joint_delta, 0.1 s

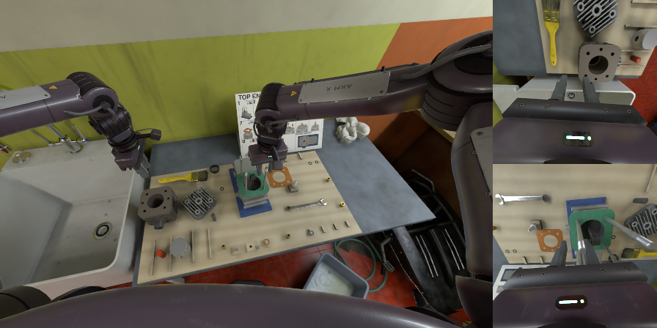R joints 109 11 -123 88 -60 19 -31, 509 -38 973, 1 1 -100, -31 95 1, 31. L joints 114 61 -125 98 -75 9 -134, 477 363 991, 0 1 -100, -98 -19 0, 30. Torso joints 791. Base. Head 3 52. Camera 132 6 1494, 61 3 -79, 5 -100 0

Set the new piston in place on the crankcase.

R522506512508484516500500 L500500500501500500500500 B500500500 E500500
